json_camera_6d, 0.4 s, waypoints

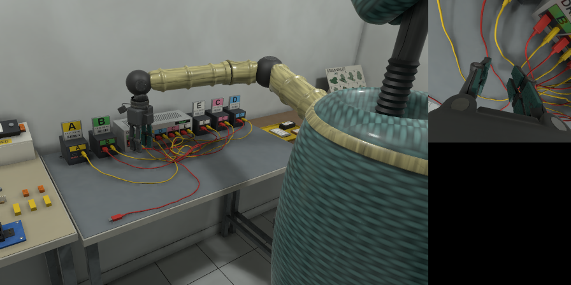R -268 7 1175, -6 91 42, 54 -32 78, 44. Base. Camera 598, 6 -91 -41
{"arm": {"position": [-0.268, 0.007, 1.175], "rotation": [-0.842, -0.272, 0.466, 0.536, -0.324, 0.780], "gripper": 0.044}, "base": [0.000, 0.000, 0.000]}

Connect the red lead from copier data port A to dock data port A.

{"arm": {"position": [-0.266, 0.061, 1.076], "rotation": [-0.993, -0.104, 0.065, 0.101, -0.404, 0.909], "gripper": 0.044}, "base": [0.000, 0.000, 0.000]}
